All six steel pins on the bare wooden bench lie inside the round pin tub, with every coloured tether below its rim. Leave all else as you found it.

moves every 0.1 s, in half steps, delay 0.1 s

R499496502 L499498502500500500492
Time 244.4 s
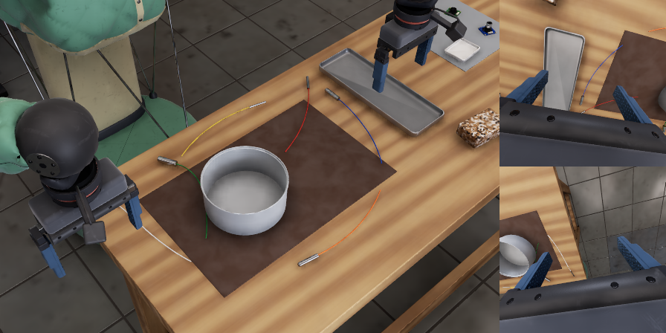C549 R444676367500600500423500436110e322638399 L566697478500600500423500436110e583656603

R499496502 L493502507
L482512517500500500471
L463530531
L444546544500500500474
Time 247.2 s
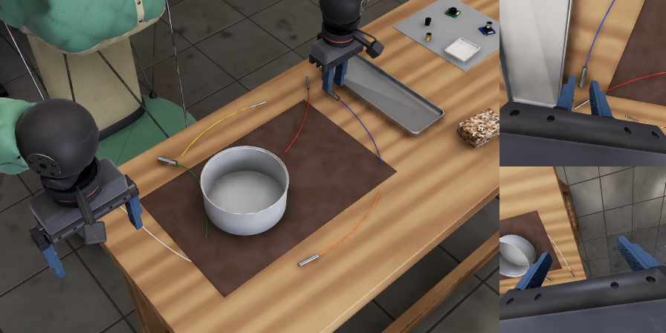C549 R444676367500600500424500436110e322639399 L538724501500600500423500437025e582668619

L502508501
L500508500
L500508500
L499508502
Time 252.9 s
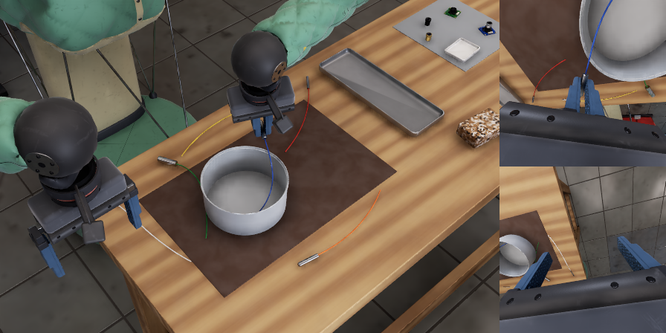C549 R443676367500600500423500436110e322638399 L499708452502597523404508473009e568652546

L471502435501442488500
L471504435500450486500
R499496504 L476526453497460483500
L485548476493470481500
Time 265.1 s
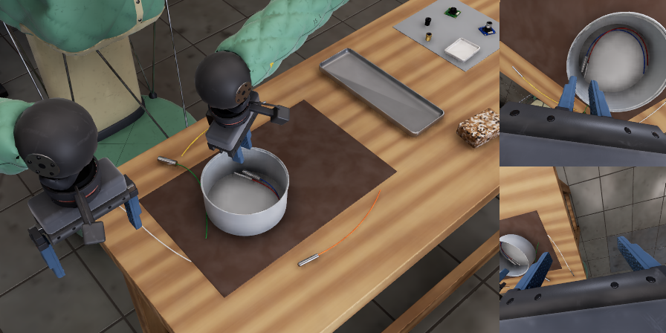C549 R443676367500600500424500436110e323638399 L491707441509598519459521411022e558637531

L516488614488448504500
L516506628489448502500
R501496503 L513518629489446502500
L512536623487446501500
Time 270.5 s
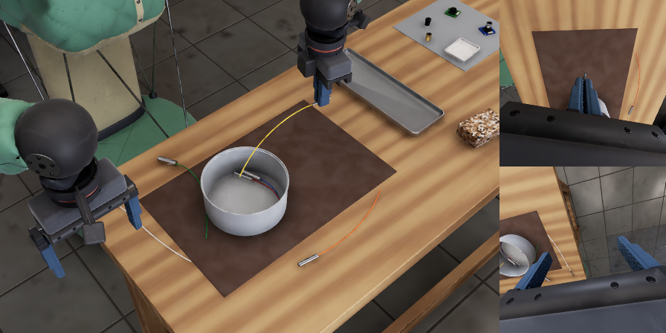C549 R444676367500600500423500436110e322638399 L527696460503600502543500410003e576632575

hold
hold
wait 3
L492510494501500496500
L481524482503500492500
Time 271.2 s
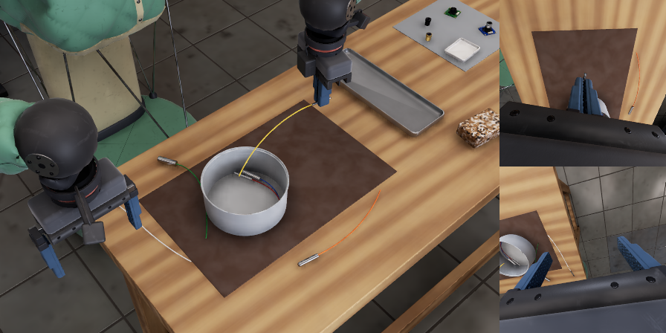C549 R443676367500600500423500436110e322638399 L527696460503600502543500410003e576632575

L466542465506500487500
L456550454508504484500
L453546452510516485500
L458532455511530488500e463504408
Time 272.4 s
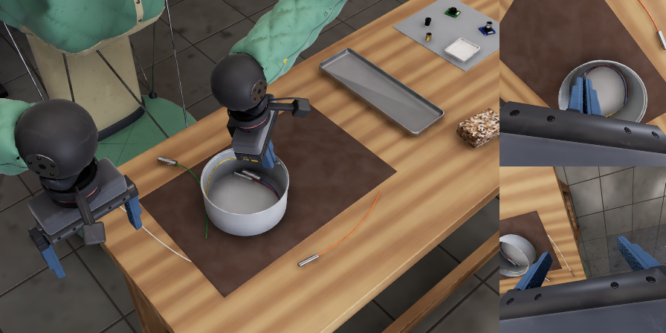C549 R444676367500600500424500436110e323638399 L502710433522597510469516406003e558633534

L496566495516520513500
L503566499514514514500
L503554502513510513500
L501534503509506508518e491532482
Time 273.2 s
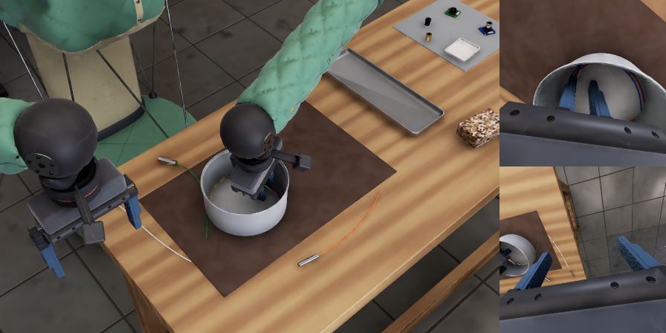C549 R443676367500600500423500436110e322638399 L501727431512597522453525415021e556645527

hold
hold
hold
hold
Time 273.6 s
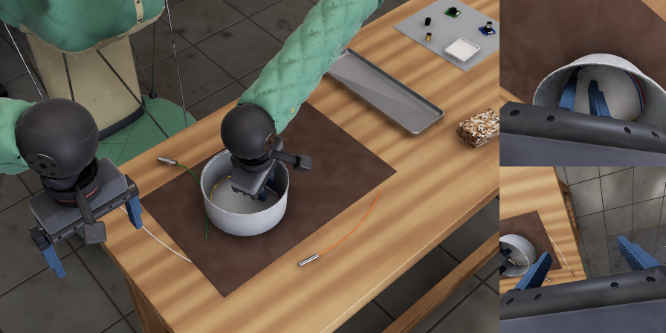C549 R444676367500600500424500436110e323638399 L501727431512597522453525415021e556646527

L501496503
L501494503
hold
hold
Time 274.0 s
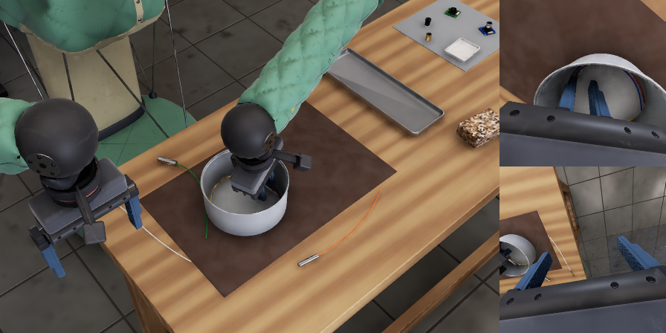C549 R444676367500600500424500436110e323638399 L501726431512597522453525415021e556645527

hold
R496506517500498500496 L500482500
R492518531500498500484 L500460500
R485536555500496500500 L500426500497500501500
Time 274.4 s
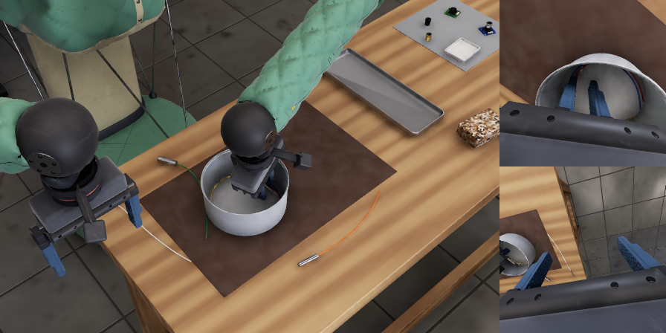C549 R443677368500600500424500435107e322638399 L501725431512597522453525415021e556645527

R481550576500494500485 L504402505496500502512e502460511
R476562590500492500500 L517396518492500504500e515456532
R475564596500492500487e469526506 L534406532489500505535
R474570600500492500500e471524507 L559424552488500507500
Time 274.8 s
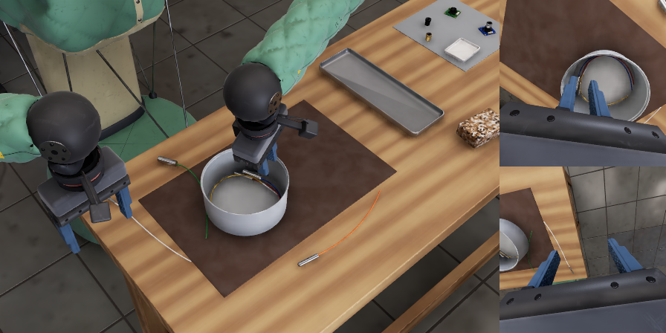C549 R439688383500600500427500432071e315643400 L503706433510598518452520414031e558636532

R475568599500490500486 L577442565487500508538
R473568598500490500500 L589456576487500508500
R475568599503492499487 L592456578486500507525e552502616
R473568598503492499500 L584460575488500507500e544504611
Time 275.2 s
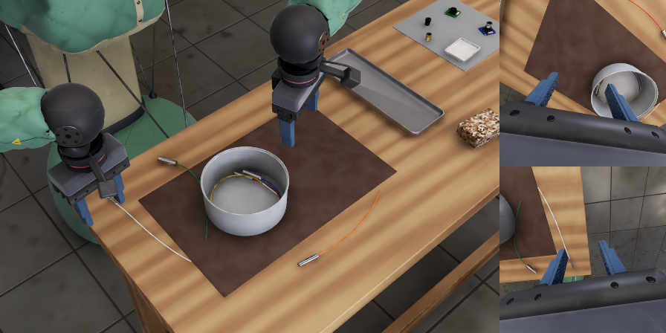C549 R434703403500600499431499427044e308648402 L519695446505600508451509413090e569633553

R473570598501492498489 L582462572488500507510e538506609
R474568593500492500500 L562472555491500506500e524510579
R477560585500492500495 L542480538495500504500
R481544564 L519490518
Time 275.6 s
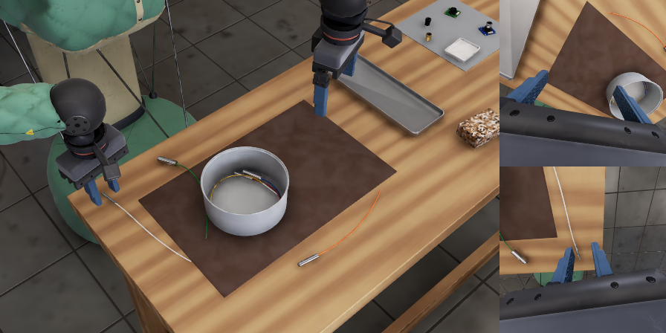C549 R428717423500600500435500424025e304652404 L533688459500600500451500413110e577633576

R487528542502496501500
R494512523
hold
hold
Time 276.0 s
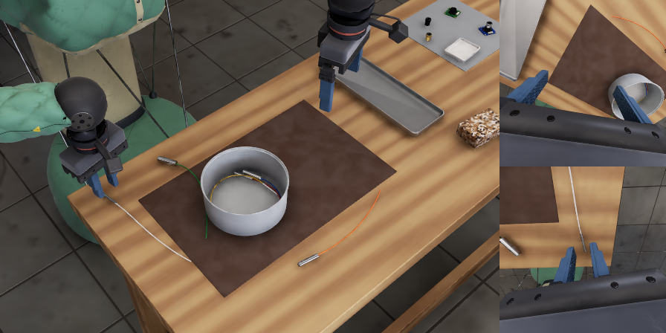C549 R426723430500600500437500422025e304655404 L535688460500600501451500413110e578633579

L501498503
R499498502
hold
R501496503
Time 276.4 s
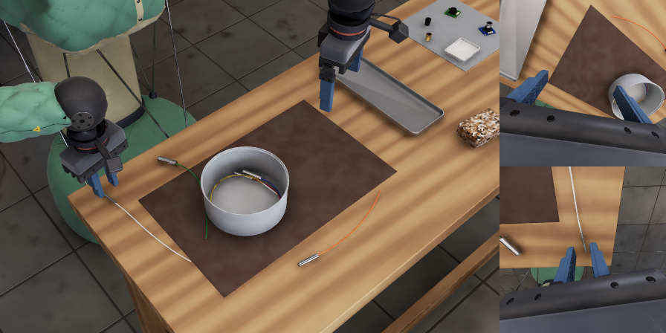C549 R426723430500600500437500422025e304655404 L535688460500600501451501413110e578633579

hold
R499496504
hold
hold
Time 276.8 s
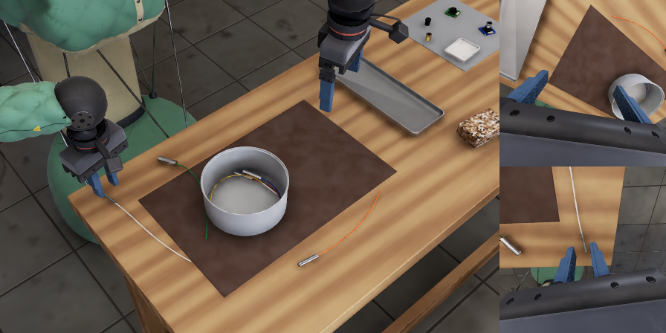C549 R426723430500600500437500422025e304655404 L535688460500600501451501413110e578633579

hold
R500508500
R501520498
R499528497
R498528499
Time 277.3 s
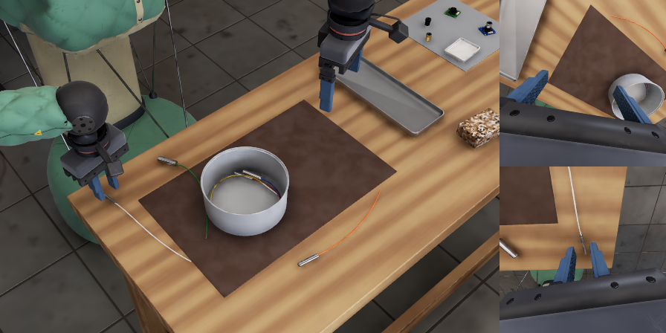C549 R426726430500600500437500422025e304656404 L535688460500600501451501413110e578633579

R499520502498502499500
R501510503498502499475
R501504503
hold
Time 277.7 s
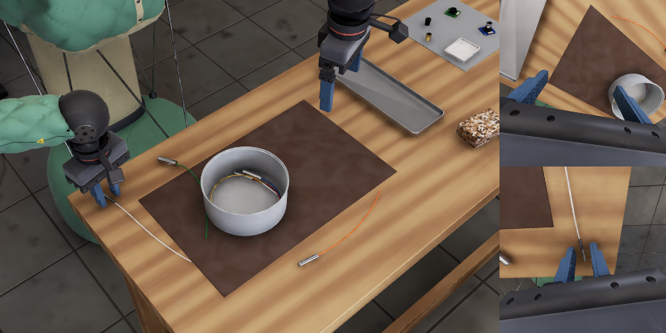C549 R426730429500600500437500423014e304658404 L535688460500600501451501413110e578633579

hold
R499494502
R499480502e507492497
R501462503498500496500e499486502
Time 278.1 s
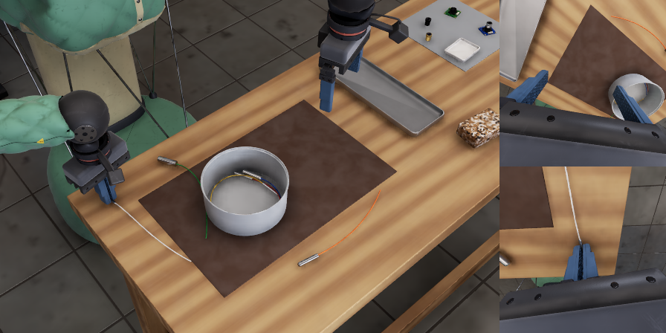C549 R426730429500600500437500423004e304658404 L535688460500600501451501413110e578633579

R502432501494500494500e493476503
R501408503493498493500e488474504
R503396502493496493500e491468503
R508400498494492494500
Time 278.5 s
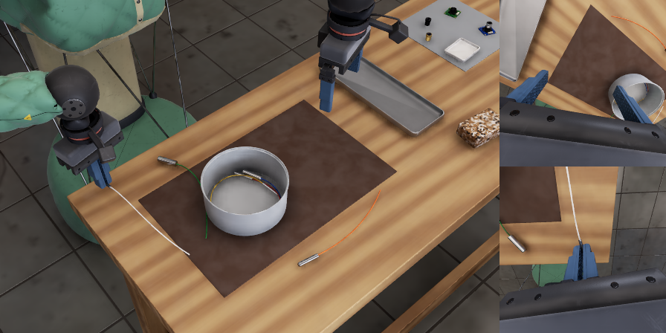C549 R426716430505600496437500422004e301654405 L535688460500600501451501413110e578633579

R527412492498478499500
R547432483502462504500
R564452476505448511500
R570468474506440516500e599476467
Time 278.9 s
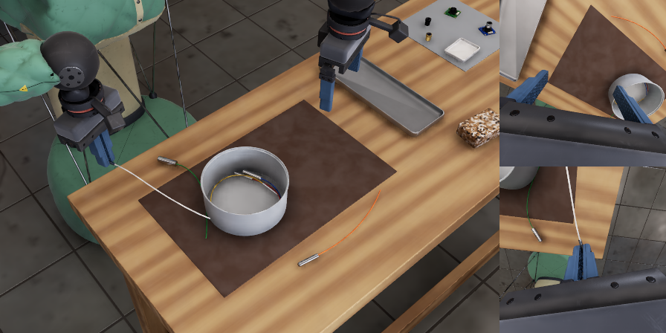C549 R433699427506600497454500411004e305648404 L535688460500600501451501413110e577634579

R557478480504450515500e590484473
R539482488502466511500e565492481 L499496504497498501500
R518490495499484504500e533498491
L498496503500500500500
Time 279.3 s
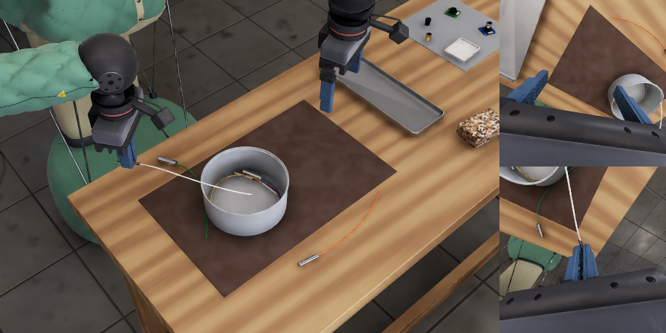C549 R443696422496600501483500401004e320644399 L535688460500600500452500412110e578633579

hold
R499498502
hold
R502500504 L501498503
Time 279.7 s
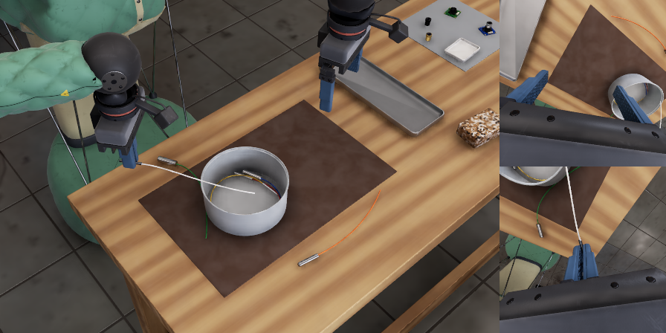C549 R444696422496600500484500401004e322643399 L535688460500600500451500413110e578633579

R515510510501498503500
R528524519502494508500
R548540529502488516500
R560550535501488517500
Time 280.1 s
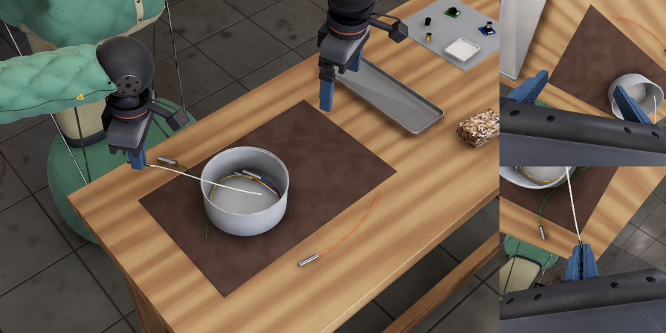C549 R447699424493600501487500401004e326644397 L535688460500600500451500413110e578633579

R561546531499504516500 L501498503
R549530523497524512500e589506492
R536514514497544508500e564498497
R531504508496558507500
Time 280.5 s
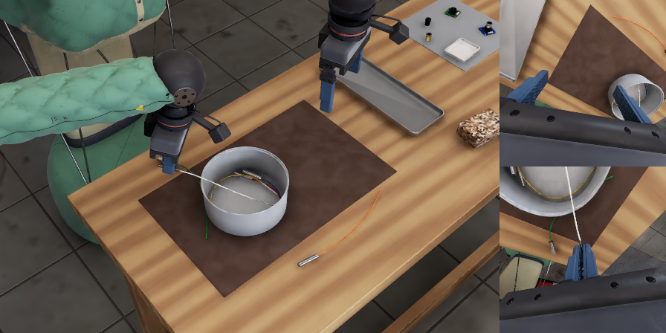C549 R459708430482598502480498402004e346646395 L535688460500600500451500413110e578633579

R529498503494564506500 L499496502
R536498504494566506500
R548498503494566506500
R559498501493564507500e568496502
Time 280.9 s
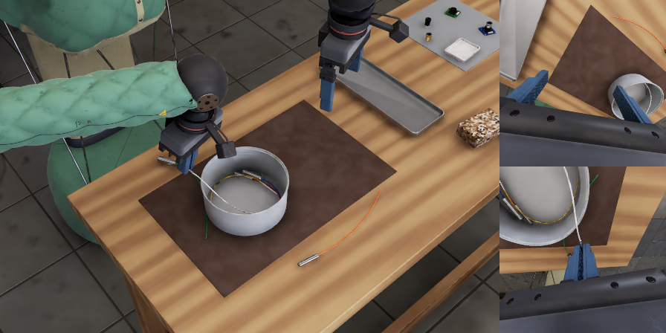C549 R466709430479598507439493421004e355645394 L535688460500600500451500413110e578633579

R572500500490562508500e585490506 L499498502
R574506501487556506500
R555526503483544503500
R532546502480532501500
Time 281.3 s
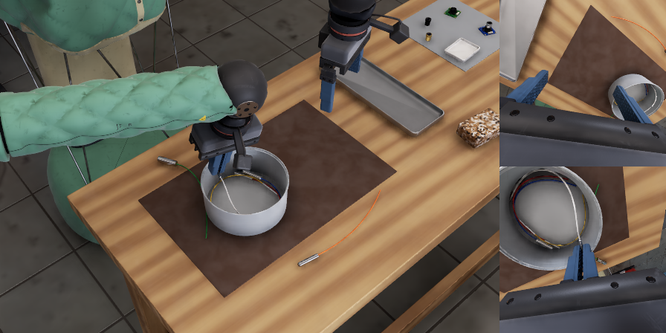C549 R480710430478597509413484454004e369643395 L535688460500600500451500413110e578633579

R511566502478522500500
R499570504478516500500
R495554504481510499500e527516503
R498534503486504500518
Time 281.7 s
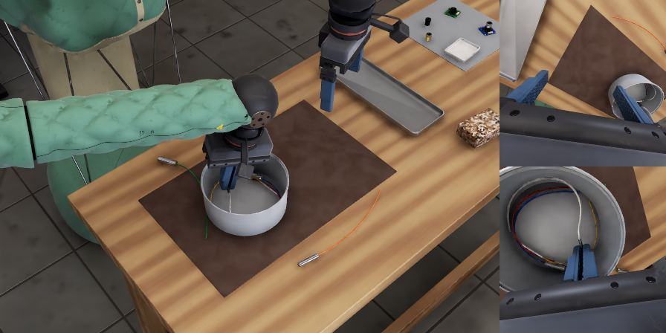C549 R483723431477597498407477471004e376646396 L535688460500600500451500413110e578633579

R499514502
hold
hold
hold
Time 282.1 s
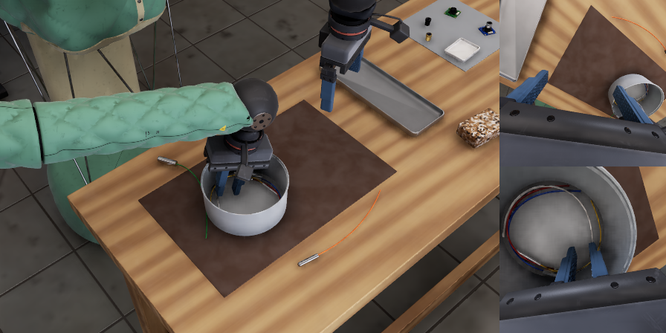C549 R483727431477597493407476473022e378646396 L535688460500600500451500413110e578633579

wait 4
R497496501
hold
hold
hold
R499482502
R499460502
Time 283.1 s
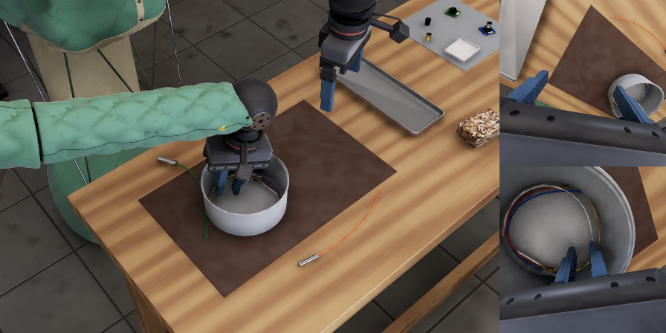C549 R483726431477597494407476473022e378646396 L535688460500600500451500413110e578633579

R499428502498496499500
R495408504499488497500e489460502
R481408514503474492500e471464500
R463422526505460489504e453472498
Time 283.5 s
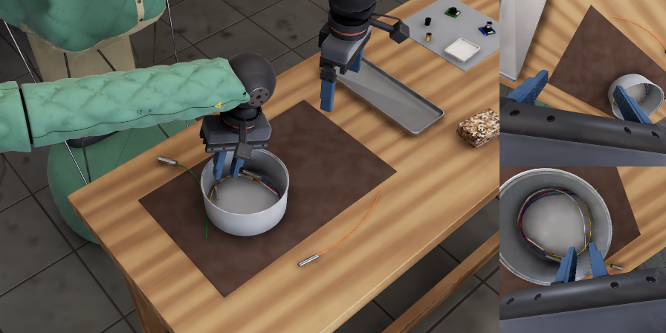C549 R482712431479597492408477467022e376640397 L535688460500600500451500413110e578633579

R438460543508448488500
R420492555508442488506
R411526561511440488500
R418550558512440489503e419546492
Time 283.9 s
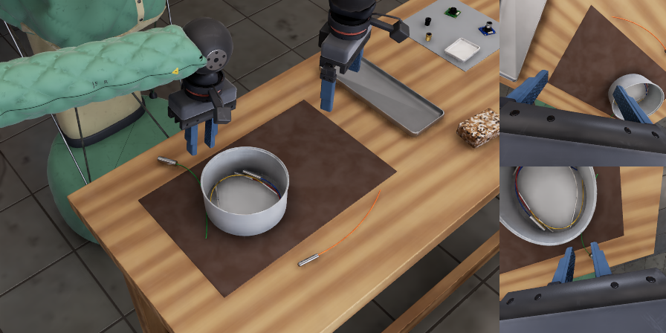C549 R469705440491599491425487435028e362637396 L535688460500600500451500413110e578633579

R427570552513442492500
R438574546512448493500
R453562534511460495500 L499498502
R470540523507474497500
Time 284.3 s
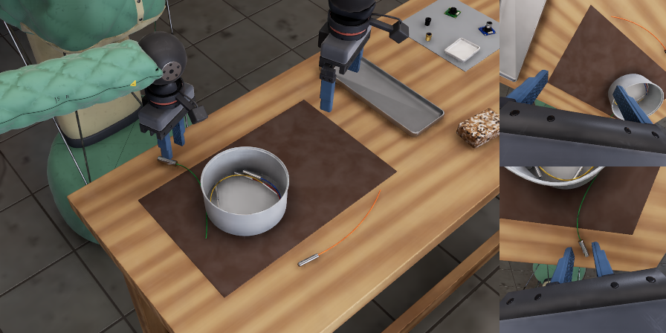C549 R455719450499600498455497411031e346646395 L535688460500600500451500413110e578633579

R486516510503488499500
R496504507
hold
R499498502500500500500
hold
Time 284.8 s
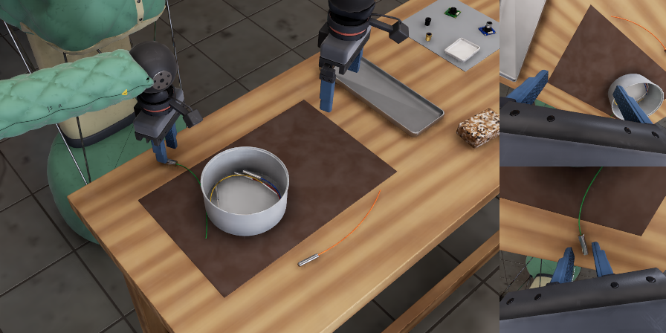C549 R453723452500600500463500407031e342651395 L535688460500600500451500413110e578633579

hold
R499506502
R498518499
R498528499
